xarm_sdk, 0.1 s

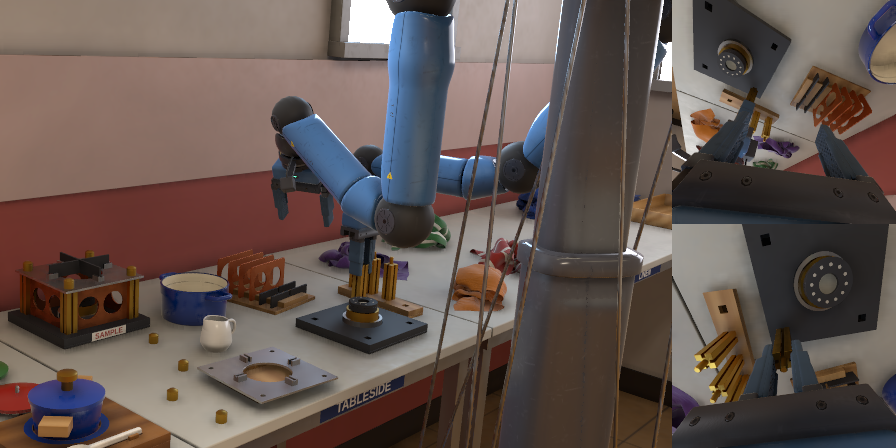R 447 161 105, 0 0 -100, -57 82 0, 22. L 405 297 228, 34 -25 -91, 59 81 0, 86. Base. Camera -1261 707 613, 94 -27 -23, -26 -96 7
right.set_servo_cartesian([447.1, 160.7, 104.9, -180.0, 0.1, -145.4])
right.set_gripper_position(196)
left.set_servo_cartesian([405.4, 297.1, 227.8, -179.9, 25.1, 144.0])
left.set_gripper_position(781)
base.move(0.0, 0.0, 0.0)

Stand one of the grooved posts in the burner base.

right.set_servo_cartesian([447.5, 161.0, 100.7, -180.0, 0.2, -145.4])
right.set_gripper_position(0)
left.set_servo_cartesian([405.3, 296.9, 227.9, -179.9, 25.1, 144.0])
